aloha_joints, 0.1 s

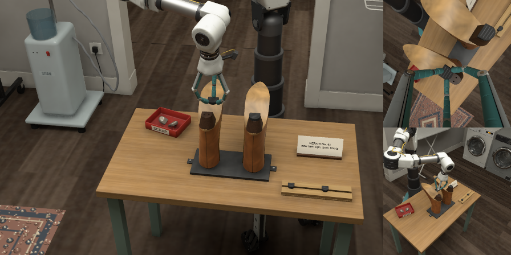R joints 66 88 -75 124 98 -89 70, 343 -423 281, -21 13 -97, 80 -55 -25, 25, tips 0 -17 198, 17 9 198, -18 9 199. Torso joints 468. Base. Camera 1676 -1037 1244, -75 30 -59, 40 92 -4
[1.158, 1.540, -1.311, 2.170, 1.702, -1.547, 1.221, 0.14, 0.000, -0.017, 0.198, 0.017, 0.009, 0.198, -0.018, 0.009, 0.199, 0.468, 0.000, 0.000, 0.000]

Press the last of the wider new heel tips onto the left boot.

[1.155, 1.528, -1.308, 2.108, 1.701, -1.556, 1.170, 0.19, 0.000, 0.014, 0.184, -0.024, -0.014, 0.177, 0.023, -0.015, 0.177, 0.468, 0.000, 0.000, 0.000]
